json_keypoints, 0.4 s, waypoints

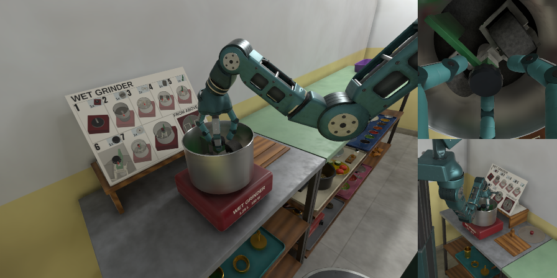R 208 477 216, 0 0 -100, -45 -89 0, 55, tips 0 -36 152, 31 18 153, -31 18 152. Base. Camera -311 418 514, 86 15 -49, 10 -99 -12
{"arm": {"points": [208.4, 476.6, 335.8, 225.5, 509.9, 215.8, 191.5, 443.3, 215.8], "thumb": [0.0, -35.5, 152.5], "index": [31.0, 17.9, 152.6], "middle": [-30.9, 17.8, 152.5]}, "base": [0.0, 0.0, 0.000]}

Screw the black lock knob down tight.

{"arm": {"points": [208.7, 476.8, 335.0, 223.4, 505.8, 215.0, 194.1, 448.3, 214.9], "thumb": [0.0, -30.2, 152.4], "index": [26.0, 14.9, 152.6], "middle": [-26.9, 14.8, 152.5]}, "base": [0.1, 0.0, 0.000]}
